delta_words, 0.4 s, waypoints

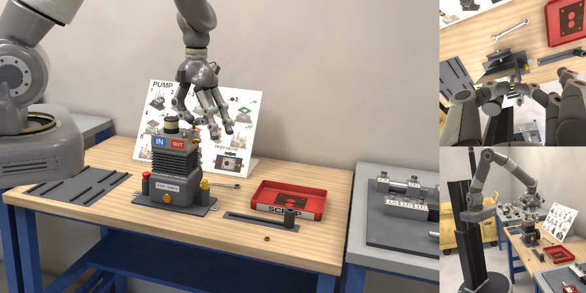R -55 340 1174, 0 100 0, 79 0 -62, 5, tips 0 -17 158, 30 97 176, 0 12 160, -30 95 176. Base. Camera 1354, 1 33 95, 100 -4 0

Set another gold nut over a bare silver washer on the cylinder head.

R down 7 away 1 close 5t500505497i500500500m500492496r500500500
